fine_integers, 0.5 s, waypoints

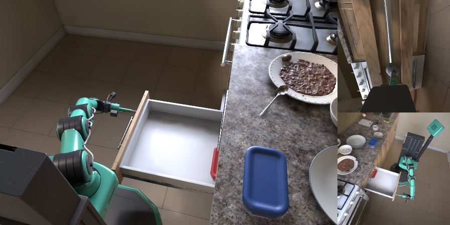R 583 -25 28, 11 -98 -14, -1 14 -99, 0. Camera -236 -421 1061, 63 19 -76, 24 -97 -4
58319,-2451,2838,-1240,23156,-20080,0

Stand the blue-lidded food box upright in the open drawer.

58398,1380,2984,-1330,23122,-20054,4000
